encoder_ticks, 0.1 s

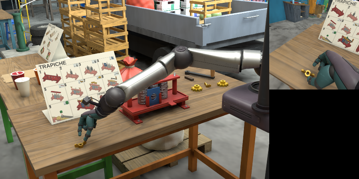R joints -43 88 70 54 59 -59 -64, 386 692 48, -4 42 -91, 100 10 0, 21, tips 15 22 124, 15 72 125, 6 43 74, -10 40 66, -21 39 60. Torso joints 738. Base. Camera -736 1049 707, 81 -44 -37, -49 -87 -5
1554,3045,2849,2664,2721,1372,1325,21,15,22,124,15,72,125,6,43,74,-10,40,66,-21,39,60,738,0,0,2048

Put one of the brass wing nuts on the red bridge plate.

1529,3073,2838,2625,2709,1396,1330,21,15,21,125,15,72,125,6,43,74,-10,41,66,-21,39,60,738,0,0,2048
